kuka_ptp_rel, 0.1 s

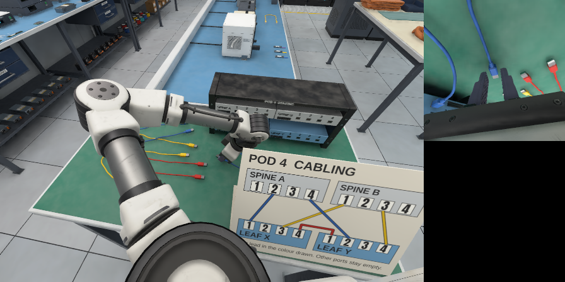R joints -30 103 105 127 -76 -90 -144, 630 -127 30, 29 30 -91, -72 69 0, 24. Torso joints 684. Base. Head -10 50. Camera 246 -13 591, 63 -11 -77, -18 -98 0

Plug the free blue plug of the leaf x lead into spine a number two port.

PTP_REL {A1 0.10, A2 -0.42, A3 0.52, A4 -0.14, A5 0.57, A6 0.16, A7 -0.12}
